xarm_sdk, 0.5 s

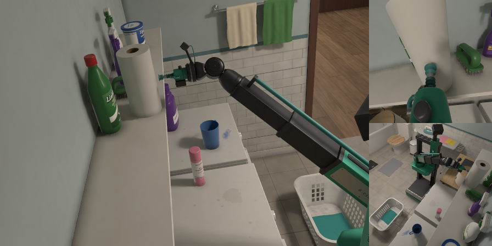R 410 762 1567, -1 100 0, 100 1 0, 40. Camera -701 678 2101, 83 2 -55, -8 -99 -15
arm.set_servo_cartesian([409.7, 761.7, 1566.7, -48.8, -89.6, -40.8])
arm.set_gripper_position(850)

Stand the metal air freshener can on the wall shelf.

arm.set_servo_cartesian([423.8, 675.0, 1522.7, -42.7, -89.6, -47.0])
